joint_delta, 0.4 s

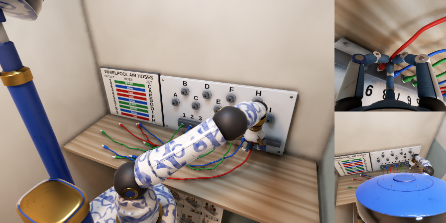R joints 59 57 51 79 -43 52 -99, 602 -259 949, 24 4 -97, -12 99 2, 7, tips 0 -11 133, 9 8 133, -10 6 134. Torso joints 582. Base. Camera -285 -366 1655, 73 46 -50, 50 -87 -7

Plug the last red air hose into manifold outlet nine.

R494504499489500504498493t500510493i489492491m513493489 B500500500
